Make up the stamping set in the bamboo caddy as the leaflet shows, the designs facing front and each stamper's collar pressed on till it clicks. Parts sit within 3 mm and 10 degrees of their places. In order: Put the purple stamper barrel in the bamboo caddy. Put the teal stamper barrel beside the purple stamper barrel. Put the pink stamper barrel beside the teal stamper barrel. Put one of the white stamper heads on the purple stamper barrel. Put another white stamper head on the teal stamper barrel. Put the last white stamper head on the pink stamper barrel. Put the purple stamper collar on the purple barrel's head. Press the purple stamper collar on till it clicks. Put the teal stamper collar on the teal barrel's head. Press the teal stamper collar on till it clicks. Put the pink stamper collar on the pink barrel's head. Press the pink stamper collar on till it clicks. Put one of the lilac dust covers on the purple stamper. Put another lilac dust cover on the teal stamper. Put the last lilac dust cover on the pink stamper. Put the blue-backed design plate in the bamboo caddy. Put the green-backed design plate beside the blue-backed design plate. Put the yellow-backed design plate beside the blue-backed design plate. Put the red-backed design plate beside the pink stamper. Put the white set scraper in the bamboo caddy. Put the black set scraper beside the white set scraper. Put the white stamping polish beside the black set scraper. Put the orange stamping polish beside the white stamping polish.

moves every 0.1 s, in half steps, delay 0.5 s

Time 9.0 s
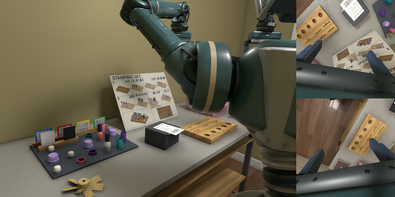C514 R616512465500600500400500509110e678468424 L531514484500600499400500508110e488470424

L468538484500488500460
L457552479501472499460e450538481
L452558475500456500460e447544478
L452560475499444499460e450548475
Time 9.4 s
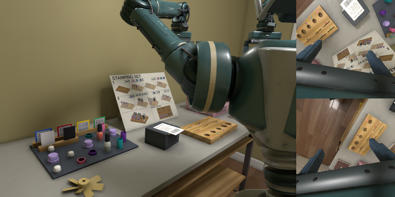C514 R616512465500600500400500509110e678468424 L532514485500600499400500508110e488470424

L454558476499436499460e452552475
L455554478500436500500e457552476
L457550479500436500500e462550476
L461548480500436500500e468544473
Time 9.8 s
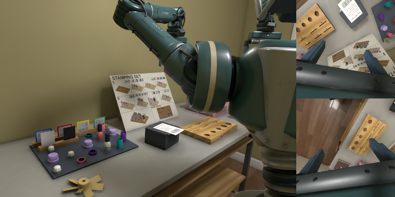C514 R616512465500600500400500509110e678468424 L524523481500600500400500493086e478478420

L464548480500436500500e471550476
L463544481500436500500e472546471
L463544481500436500500
L464544480500434500500
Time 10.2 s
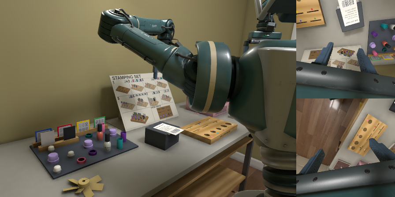C514 R616512465500600500400500509110e678468424 L515534476500600499412500453054e471486416

L464544480500436500500
L463546481500436500500
L463546481500436500500
L461546480500436500500
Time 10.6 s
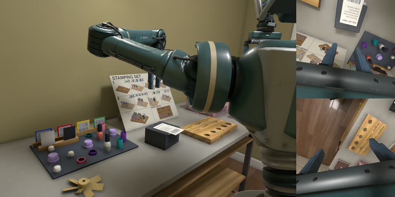C514 R616512465500600500400500509110e678468424 L506546471500600500450500414041e463499408

L460550479499434499500
L457552476500436500500
L454556476500438500500
L452560475500442500500
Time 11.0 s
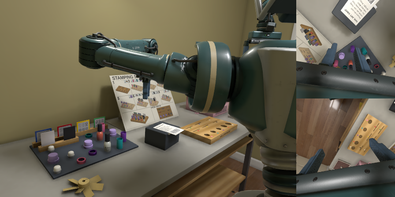C514 R616512465500600500400500509110e678468424 L498556467500600500497500400041e459507401

L452560475499450501500e494528459
L457550479500468500500e496516463
L465538481500484500500
L481522491
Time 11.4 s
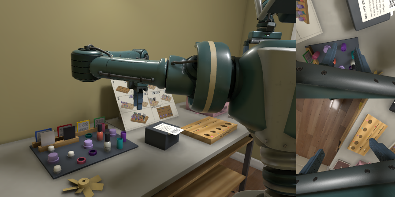C514 R616512465500600500400500509110e678468424 L489567461500600500545500411041e457517392

L496506499
hold
hold
L499516501
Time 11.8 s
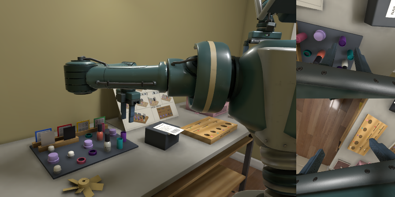C514 R616512465500600500400500509110e678468424 L479579456500600500571500429041e456521384

L497534506
L497546506
L497548506
L497542503
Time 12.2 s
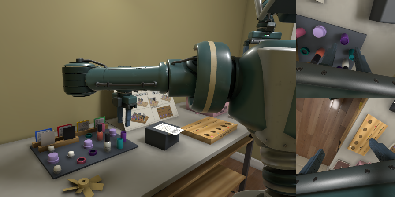C514 R616512465500600500400500509110e678468424 L478581455500600500571500430041e456521383

L499534501
L500522500
L500510500500500500479
hold
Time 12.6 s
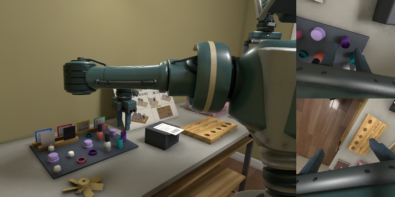C514 R616512465500600500400500509110e678468424 L477589456500600500571500430041e456520386

hold
hold
hold
hold
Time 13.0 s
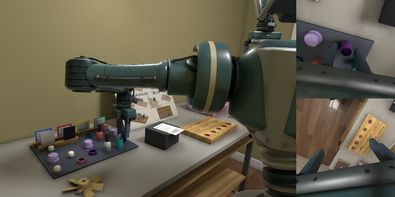C514 R616512465500600500400500509110e678468424 L477595457500600500571500430041e456520387

L501496501
L504476501
L513452504
L534434510
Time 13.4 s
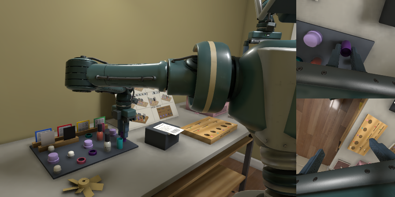C514 R616512465500600500400500509110e678468424 L477595457500600500571500430024e456520387

L557422518
L574416523500500500500
L580420526
L580438526
L580462526
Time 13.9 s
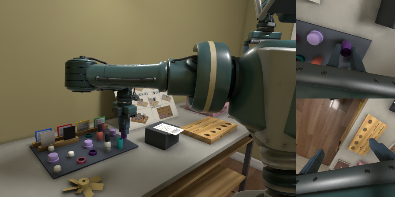C514 R616512465500600500400500509110e678468424 L479588457500600500571500430024e456519387

L594484531
L613496537
L623500541
L623502541
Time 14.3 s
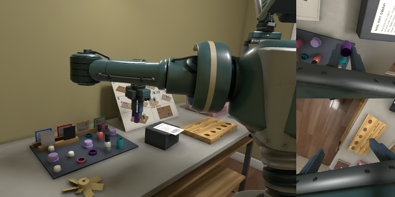C514 R616512465500600500400500509110e678468424 L495570463500600500571500430024e458513399

L622506540
L623512541
L623518541
L622522540e597496574
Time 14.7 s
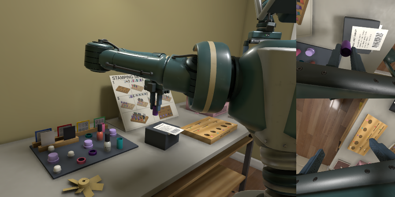C514 R616512465500600500400500509110e678468424 L518567470499600500571500430024e467505420

L620524541e607498567
L619524540
L620524541
L617524541
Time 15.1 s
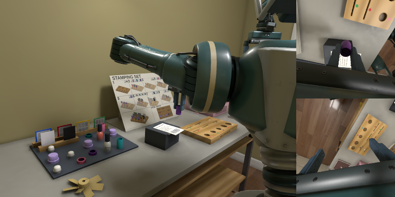C514 R616512465500600500400500509110e678468424 L545569479499600499571500430024e486502441

L599524535501500499500
L580526528
L549530521
L523534513
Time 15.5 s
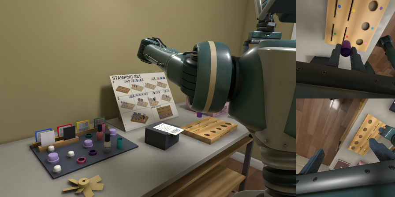C514 R616512465500600500400500509110e678468424 L572574488499600499571500430024e511504454

L504522507
L500508503
hold
hold
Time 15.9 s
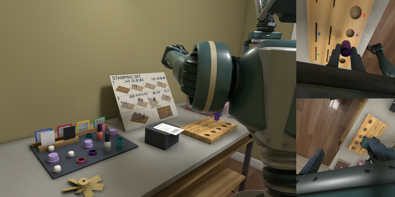C514 R616512465500600500400500509110e678468424 L593580494500600500571500430024e530510458

L497510500
L496520499
L497520497
L499514499
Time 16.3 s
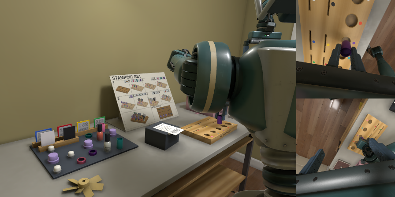C514 R616512465500600500400500509110e678468424 L595584495500600500571500430024e531511458

L500508500
hold
hold
hold
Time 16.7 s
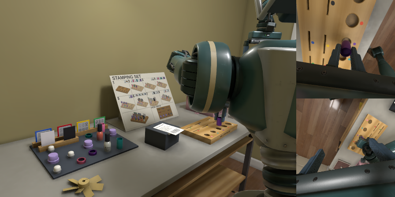C514 R616512465500600500400500509110e678468424 L594587495500600500571500430024e531513458

L500504500
L500506500
L499510501
L499510501
L500512500
L500512500
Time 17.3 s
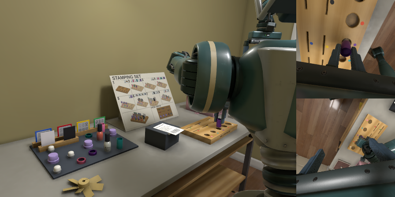C514 R616512465500600500400500509110e678468424 L594588495500600500571500430024e531514458

L500512500
L500512500
L499516501
L499500501
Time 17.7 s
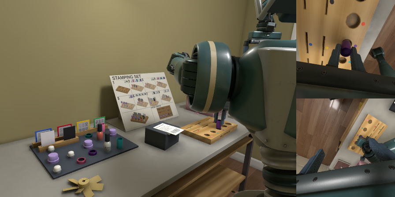C514 R616512465500600500400500509110e678468424 L594590495500600500571500430024e532515459

hold
hold
hold
hold
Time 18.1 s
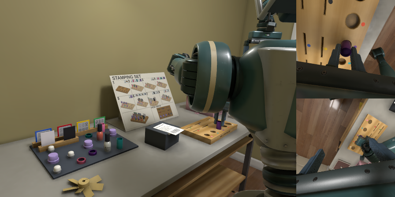C514 R616512464500600500400500509110e678468424 L595591495500600500571500430024e532516458

hold
L499502501
L497506500
L497512500
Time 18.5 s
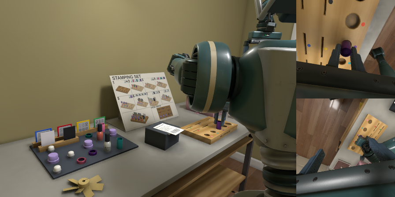C514 R616512465500600500400500509110e678468424 L594591495500600500571500430024e532515459

L497516500
L497522500
L500498503500500500500
L500484503
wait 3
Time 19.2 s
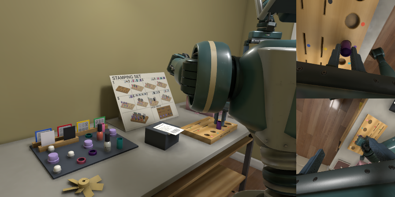C514 R616512465500600500400500509110e678468424 L594593495500600500571500430024e532517458

hold
L499486501
L499476501
L500482500
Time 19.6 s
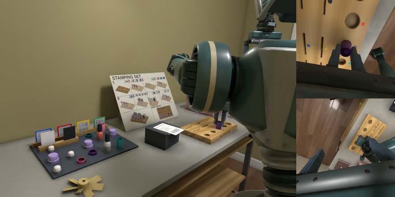C514 R616512465500600500400500509110e678468424 L594592495500600500571500430024e532516459

hold
L500498500
hold
hold
hold
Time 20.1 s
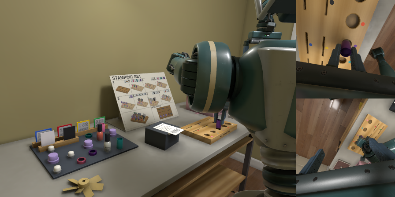C514 R616512465500600500400500509110e678468424 L594589495500600501571500430024e531514458

L500502500
L500506500
L500508500
L500510500499500501500
